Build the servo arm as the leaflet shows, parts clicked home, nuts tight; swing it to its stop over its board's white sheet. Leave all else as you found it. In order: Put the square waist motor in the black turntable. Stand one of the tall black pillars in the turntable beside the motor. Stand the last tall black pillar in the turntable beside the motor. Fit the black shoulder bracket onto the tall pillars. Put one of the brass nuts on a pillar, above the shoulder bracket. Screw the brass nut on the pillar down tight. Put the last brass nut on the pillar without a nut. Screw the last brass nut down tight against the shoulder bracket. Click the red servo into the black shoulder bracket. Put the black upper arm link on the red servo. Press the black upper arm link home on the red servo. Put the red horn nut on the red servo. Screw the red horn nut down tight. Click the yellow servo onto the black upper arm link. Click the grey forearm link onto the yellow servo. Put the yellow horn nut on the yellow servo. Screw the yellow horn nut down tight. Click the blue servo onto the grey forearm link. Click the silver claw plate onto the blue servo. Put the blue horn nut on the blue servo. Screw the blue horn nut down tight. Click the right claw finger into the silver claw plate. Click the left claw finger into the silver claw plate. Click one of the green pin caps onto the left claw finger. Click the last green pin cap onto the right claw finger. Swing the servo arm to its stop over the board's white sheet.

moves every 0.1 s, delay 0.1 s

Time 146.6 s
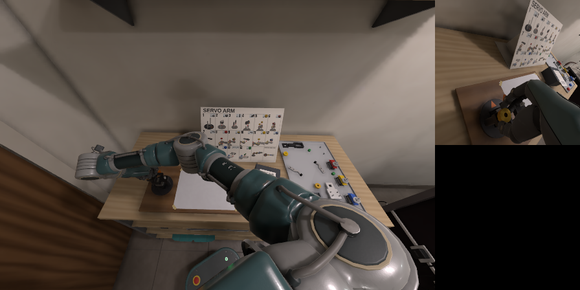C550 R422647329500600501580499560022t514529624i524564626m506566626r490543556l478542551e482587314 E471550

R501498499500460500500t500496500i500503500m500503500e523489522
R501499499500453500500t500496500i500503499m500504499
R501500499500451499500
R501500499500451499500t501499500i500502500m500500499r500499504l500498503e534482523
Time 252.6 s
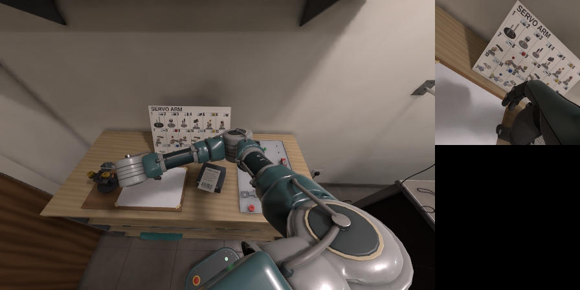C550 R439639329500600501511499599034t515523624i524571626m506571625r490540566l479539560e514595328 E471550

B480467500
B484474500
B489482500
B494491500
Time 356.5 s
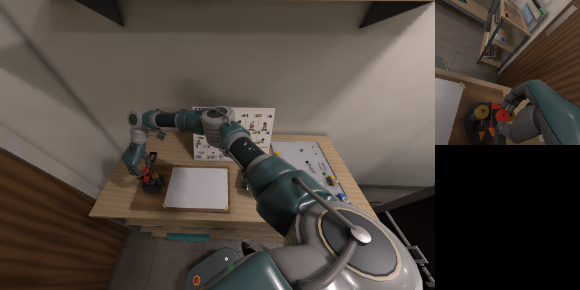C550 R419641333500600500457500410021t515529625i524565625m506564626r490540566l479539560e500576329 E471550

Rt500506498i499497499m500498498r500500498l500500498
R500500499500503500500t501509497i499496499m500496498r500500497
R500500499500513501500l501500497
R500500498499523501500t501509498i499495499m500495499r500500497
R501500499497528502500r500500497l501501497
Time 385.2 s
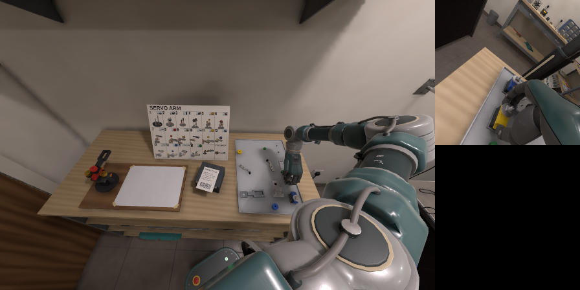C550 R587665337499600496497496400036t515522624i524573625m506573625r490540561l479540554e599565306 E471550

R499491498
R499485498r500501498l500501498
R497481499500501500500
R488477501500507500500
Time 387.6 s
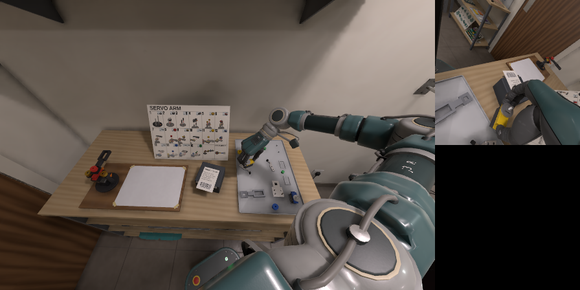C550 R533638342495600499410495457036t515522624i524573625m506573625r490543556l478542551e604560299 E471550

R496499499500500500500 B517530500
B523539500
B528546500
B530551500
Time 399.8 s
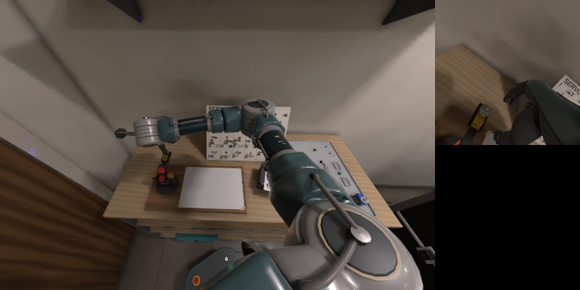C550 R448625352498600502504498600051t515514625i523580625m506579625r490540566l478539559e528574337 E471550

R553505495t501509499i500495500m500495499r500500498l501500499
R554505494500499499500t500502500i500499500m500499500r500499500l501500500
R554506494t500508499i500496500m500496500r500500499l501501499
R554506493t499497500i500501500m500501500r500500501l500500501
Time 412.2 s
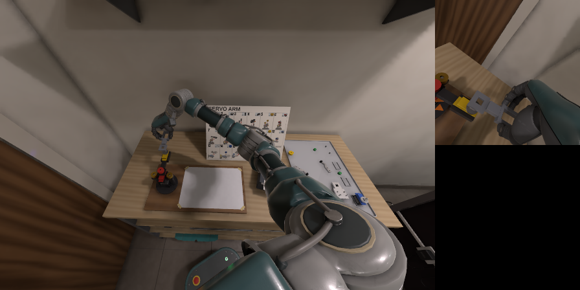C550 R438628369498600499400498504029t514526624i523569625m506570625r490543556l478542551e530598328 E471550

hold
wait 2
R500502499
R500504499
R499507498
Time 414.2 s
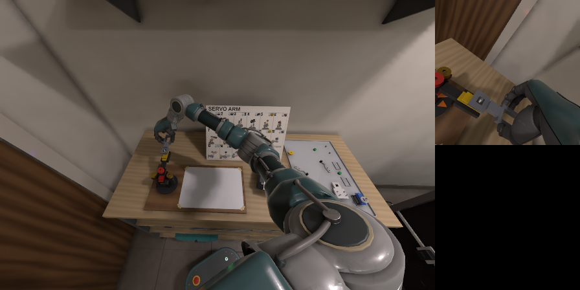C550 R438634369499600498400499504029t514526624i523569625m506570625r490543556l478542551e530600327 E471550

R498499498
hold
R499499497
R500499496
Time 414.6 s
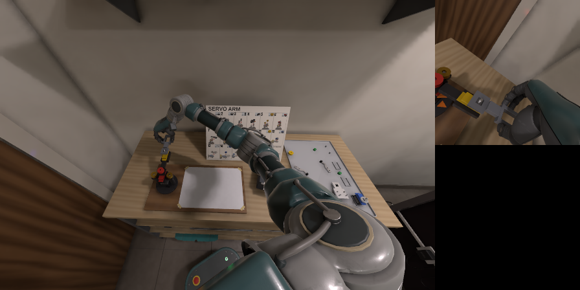C550 R438634368499600499400499504029t514526624i524569625m506570625r490543556l478542551e530600327 E471550

R501499496
R502499497
R502499498
R501500499
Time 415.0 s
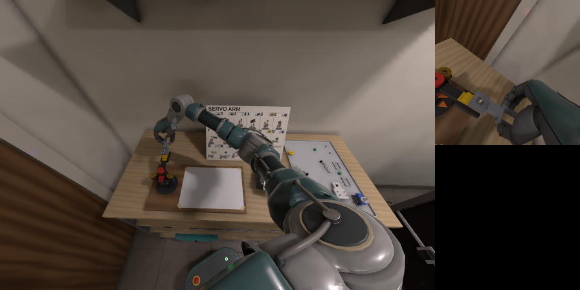C550 R439634368499600499400499505029t514526624i523569625m506570625r490543556l478542551e531600327 E471550

hold
R500499499
R499499498
hold
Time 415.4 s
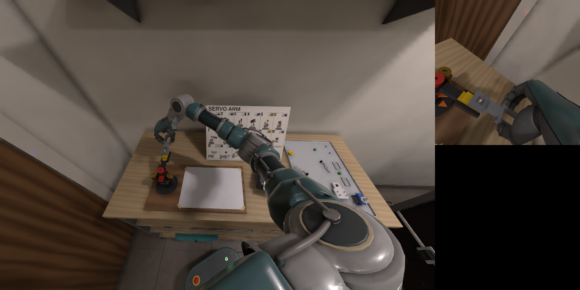C550 R439634368499600499400499504029t515526624i523569625m506570625r490543556l478542551e531600327 E471550

hold
hold
R499501498
hold
hold
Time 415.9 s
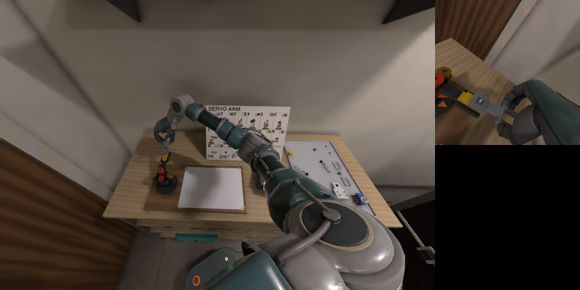C550 R438634368499600499400499504029t514526624i523569625m506570625r490543556l478542551e530600327 E471550

hold
R500501498t502514496i499493498m500493498
Rt501500500i500499500m500499500
Rt500499500i500501500m500501500
Rt500499500i500502500m500502500
Rt500499500i500502500m500502500
Rt500498500i500503500m500503500
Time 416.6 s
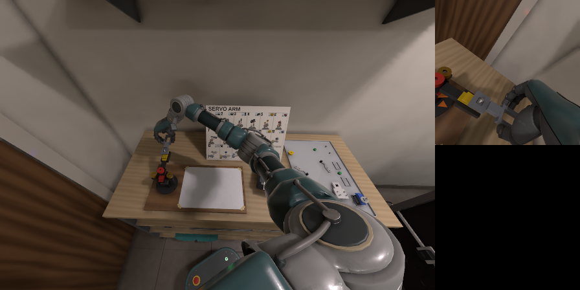C550 R438634368499600498400499504033t514523624i523571625m506572625r490543556l478542551e530601327 E471550

Rt501492500i500506500m500506500r500499504l501498502
Rt501493500l500499503
Rt501495500i500503500m500502500r500498507l501498506
Rl500500504
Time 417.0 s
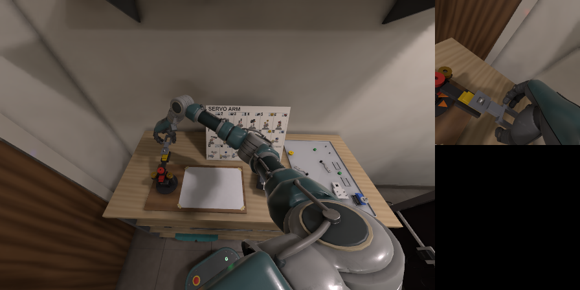C550 R438634368499600498400499504045t515517624i523577625m506577625r490542559l478541553e530601327 E471550

R499494498r500500504
R499486496500499500500r500500502l500500502
R499483488r500500502
R499484476
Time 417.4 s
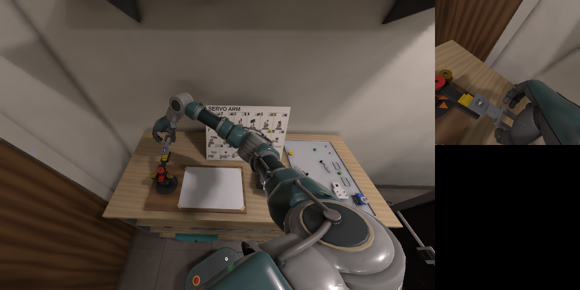C550 R438631367499600498400499504046t515516624i523577625m506576625r490541564l478540557e530600327 E471550

R499489469501499499500r500500502l500500501
R499494468r500499501
R499497476
R499499489500500500500
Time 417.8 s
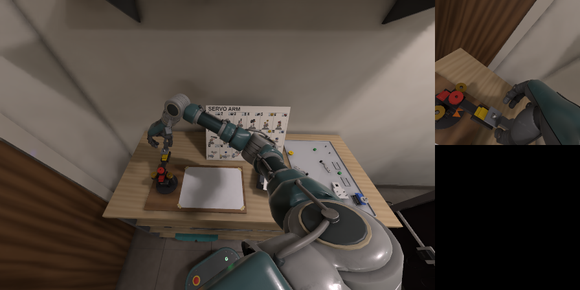C550 R438627355500600500400500503046t515516624i523577625m506576625r490540566l478540559e534601327 E471550

Rl501499501
R500500499
hold
R500500498t500506500i500495500m500495500
R499502499t500511500i500489500m500489500
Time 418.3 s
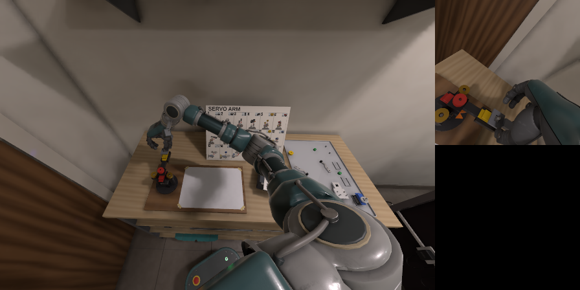C550 R438627354500600500400500503046t515516624i523577625m506576625r490540566l479539560e534602326 E471550

R499503499t500512500i500489500m500489500
R500503499t500511500i500489500m500489500
R500503499t500503500i500495500m500495500
R500503499t500503500i500496500m500496500
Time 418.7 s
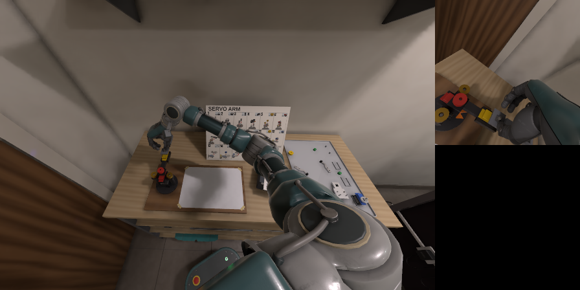C550 R438628354500600500400500503022t515528624i523566625m506565625r490540566l479539560e534602326 E471550

R500503498t500499500i501500500m501500500
R499503498t501506498i500497499m500497499r500501499l500500499
R499504499t500501500i500499500m500499500r500501500l500501500
R500505499t500505499i499498499m500498499l500500499
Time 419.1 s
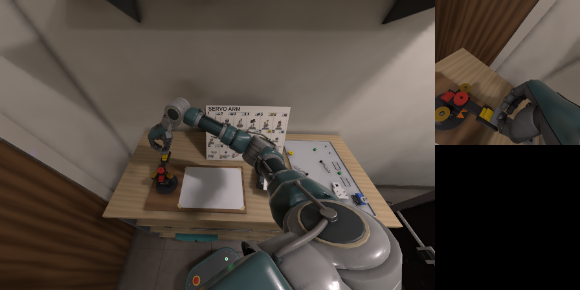C550 R438630354500600500400500503017t515530624i524562625m506562625r490540566l479539559e534603326 E471550

R500506499t501513496i499494498m500494497r500500498l500500498
R500506498501500499500t500500501i500500501m500501501r500499500l500500501
R499506498t500503499i500499500m500499500l500500501
R499506498500500500500t500501500i500500501m500499500r500500499l500500499
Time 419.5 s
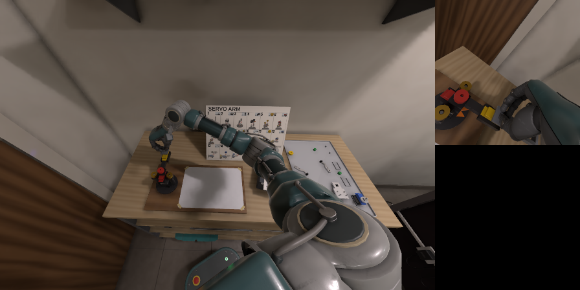C550 R438632355501600500400501503003t516540622i523558624m506557623r490540565l479539558e535604325 E471550

R500508498t499496501i501502501m500502501r500500501l500500501
R501511498t499494502i501504501
R501514498t499493502
R501517498t499492502i501505501
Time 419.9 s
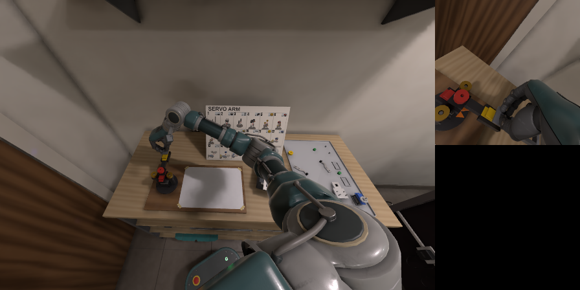C550 R437633355499600500400499503007t516537623i523558624m506559625r490540566l478539560e534605325 E471550

R500518498t499491503i501506502m500502501
Rt499490503
R501518498t499489503i501507502m500503501
R501518498i501507502
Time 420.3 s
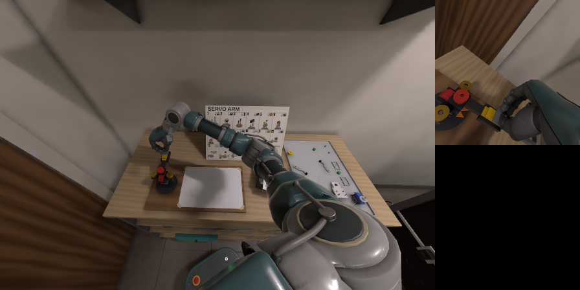C550 R437634356499600501400499503007t516537623i523558624m506560625r490540566l478539560e533605326 E471550

Rt499487503i501508502
R501515498t498486503m501503501
R501510498i502509502
R501506498t498485504i502509503
R502502498t498484503
R502499498i500504501m500502501e504496502
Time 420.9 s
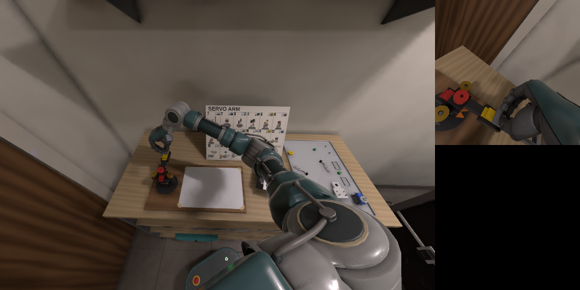C550 R437633355500600500400500503013t515535624i524563626m507562625r490540566l478539560e534604325 E471550

R503497498t499487502i499496499m499499500
R502489498t500501500i499494498
R500481498t501509499m499496499
R499482498t501511498
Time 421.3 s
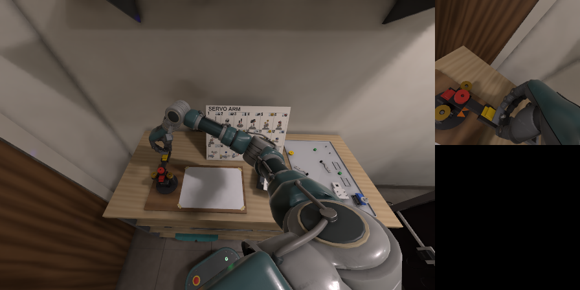C550 R438631354501600500400501503027t514521626i524564626m506563626r490540566l478539560e535603326 E471550

hold
R499498499
hold
hold
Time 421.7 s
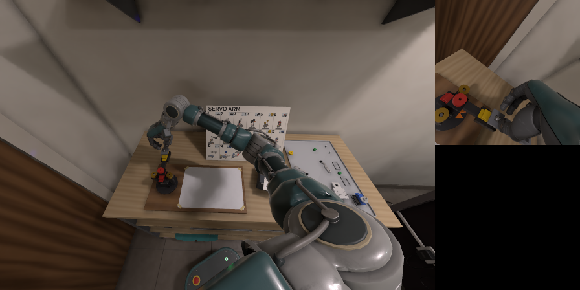C550 R438627355500600500400500503015t515532625i524561625m506561626r490540566l478539560e534601327 E471550

R515498493500504500500t500495500i500505500m500506500
R530497487500509500500t500489500i500511500m500511500
R543497484500513500500
R549496485500515500500
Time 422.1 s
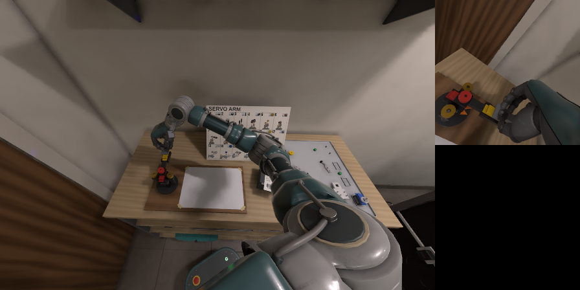C550 R447626351500600500401500512028t515526625i524568625m506568626r490540566l478539560e548603324 E471550

R551496487500516500500
R552497489500516500500
R553498491500516500500
R553498492500516499500
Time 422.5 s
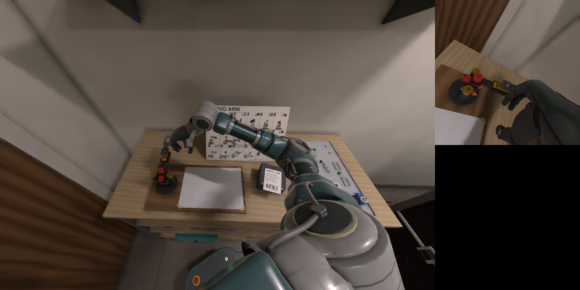C550 R469625347500600501407499536036t515521624i524572625m506572626r490540566l478539560e571600317 E471550

R554498494499516499500
R554499497499517500500
R555500499499517500500
R555500500500516499500
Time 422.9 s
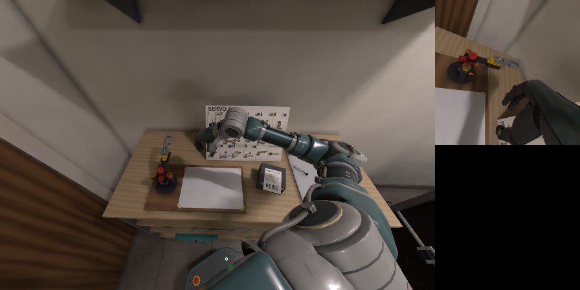C550 R493624346500600501419499558036t515521624i524572625m506572626r490540566l478539560e594585306 E471550

R554501501500516499500
R552502502499516500500e523400480
R551502504499515500500
R553501506500516500500
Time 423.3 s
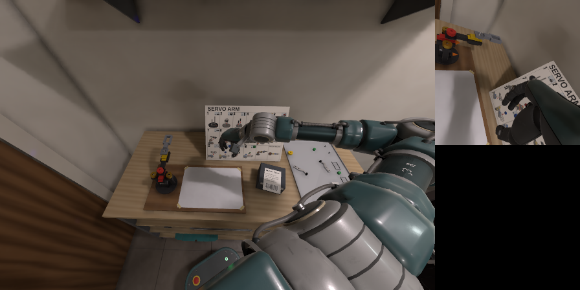C550 R516625347500600501435500576036t515521625i524572625m506572626r490540566l478539560e605546297 E471550

R555503507500516499500
R555504509500516499500
R554505511499516500500
R553506512499516500500
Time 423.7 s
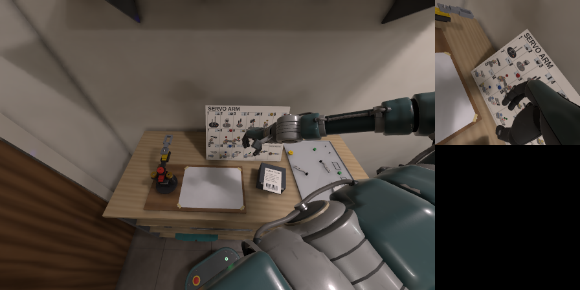C550 R537626351500600501452499588036t515521625i524572625m506572626r490540566l478539560e605531290 E471550

R552508514500516499500
R550509515500516499500
R549511516500515499500
R549512517500515499500
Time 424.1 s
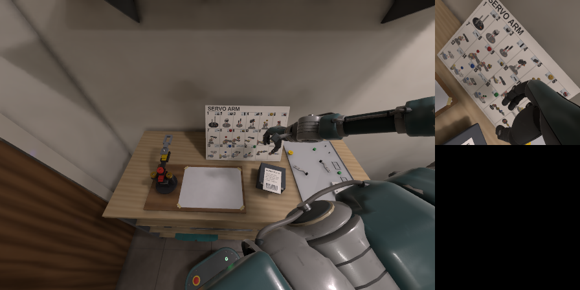C550 R560629357500600500475500597036t515521625i524572625m506572626r490540566l478539560e606527285 E471550

R548514519500514500500
R547516520500514500500
R545520521500514499500
R543523521500513499500
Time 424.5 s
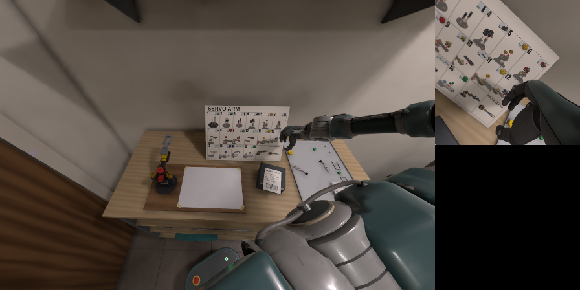C550 R582635366499600500496500600036t515521625i524572625m506572626r490540566l478539560e606530286 E471550

R540527521501512499500
R535531521501511499500
R526534517501508499500
R517535511501505499500
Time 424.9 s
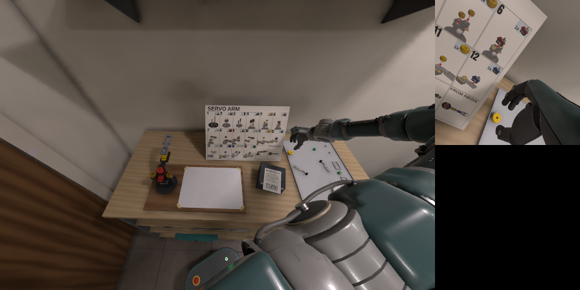C550 R599647376499600500515500599036t515521625i524572625m506572626r490540566l478539560e606541293 E471550

R508532506501503499500
R503526502
R500515500
hold
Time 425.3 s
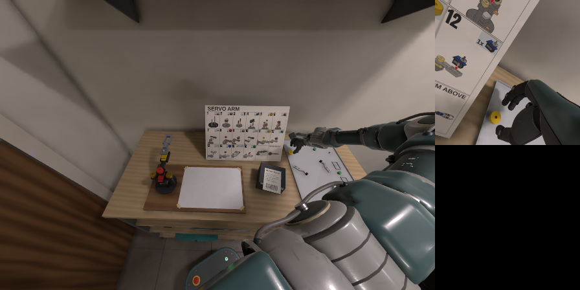C550 R605661379500600500520500598036t515521625i524572625m506572626r490540566l478539560e606555296 E471550

hold
hold
hold
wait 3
R498499497
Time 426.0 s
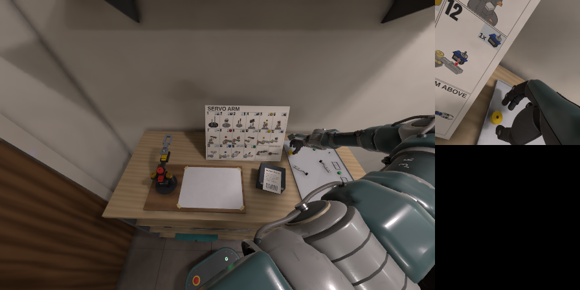C550 R605662380500600501520499598036t515521625i524572625m506572626r490540566l478539560e606556297 E471550

hold
hold
hold
R499507499
R498514499
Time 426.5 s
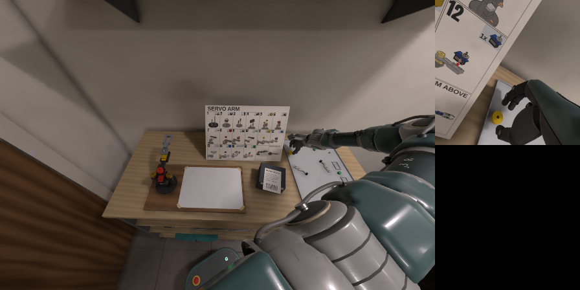C550 R605662380500600501520499598036t515521625i524572625m506572626r490540566l478539560e606556297 E471550

R497516499
R499513498
R499508497
hold
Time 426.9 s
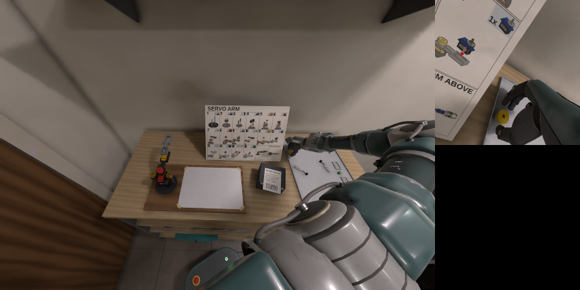C550 R604669380500600501520499598036t515521625i524572625m506572626r490540566l478539560e605561298 E471550

hold
hold
Rt500507500i500494500m500494500
Rt500512500i500489500m500488500
Rt500512500i500488500m500488500
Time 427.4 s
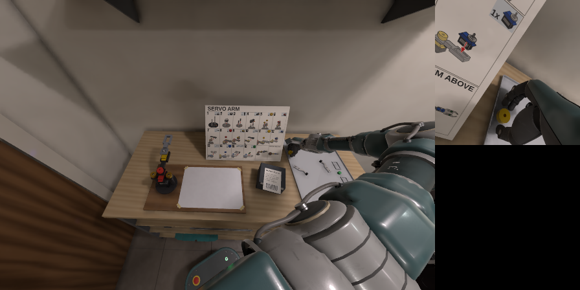C550 R605669380500600501520499598031t515524625i524570625m506569626r490540566l478539560e605562298 E471550

Rt501505499i499498500m500498499r500500499l501500499
Rt501509497i499498498m500498497r500501498l501500498
Rt502515495i498496498m500496497r500500497l501500497
R499499498t501513496i499493498r500500497
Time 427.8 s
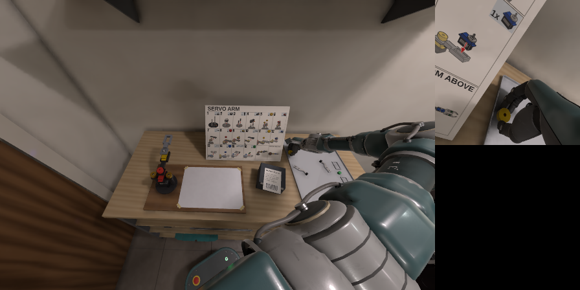C550 R605669380500600501520499598020t515530624i524566625m506564625r490540565l479539559e605562298 E471550

R499496498i499492498m500493498r500500497l501500497
R498491498r500500497
R499484497r500500497l500500498
R499485497r500500497l500500498
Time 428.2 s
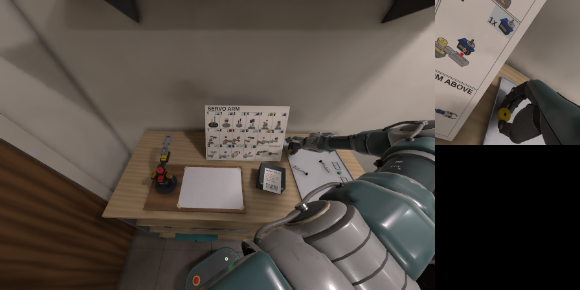C550 R604667380500600501520499598019t515531624i524565625m506564625r491540561l480539556e605561298 E471550

R499492497
Rm500494498r500501497l500501498
hold
hold
Rr499501499l500501498
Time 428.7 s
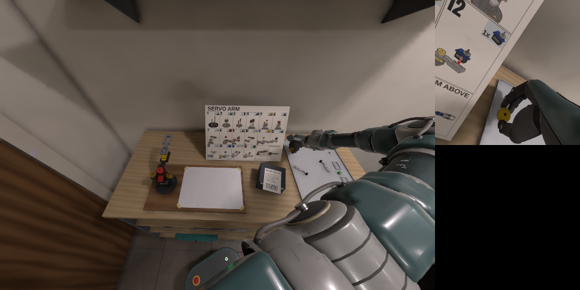C550 R605664380500600501520499598019t515531624i524565625m506564625r491541558l479540553e605558297 E471550

R499499498
hold
Rr500501499l500501499
hold
R498497498
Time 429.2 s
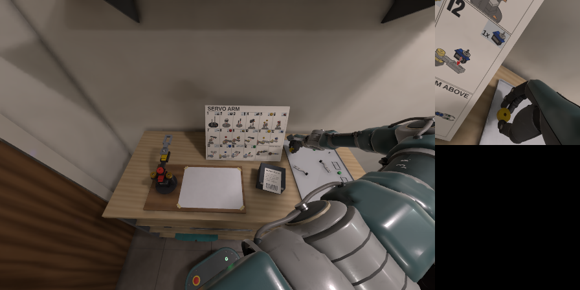C550 R605664380500600501520499598019t515531624i524565625m506564625r490542556l478542551e605558297 E471550

R496484497500499499500e504492495
R494469496501498499500e507483487
R489458493501495500500
R484455490500492500500
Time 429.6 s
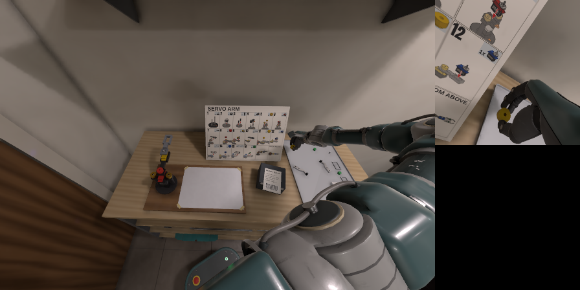C550 R603655380501600501518498598019t515531624i524565625m506564625r490542556l478542551e607554294 E471550

R475456488499488500500
R467459486499485501500
R462464484500482501500
R458468484500480500500
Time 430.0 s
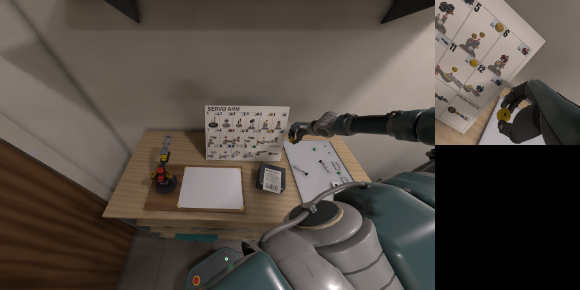C550 R592636375501600501498499600019t515531624i524565625m506563625r490542556l478542551e608540287 E471550

R454472484500478500500
R452476485499477501500
R450480486499476501500
R448482486500476501500
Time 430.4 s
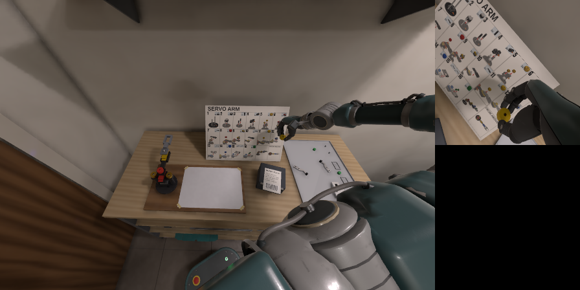C550 R573625369501600500466500594019t515531624i524565625m506563625r490542556l478542551e607530284 E471550

R447484486500476501500
R447485487500475500500
R447487488500474500500
R447490488500474500500
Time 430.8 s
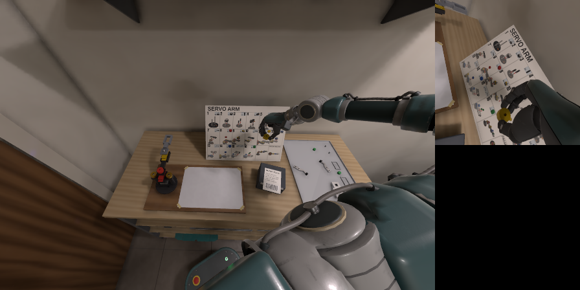C550 R551618363501600501434500575019t515531624i524565625m506563625r490542556l478542551e609534284 E471550

R446491489499474501500
R446492490499474501500
R445493491500474500500
R446495491500474500500
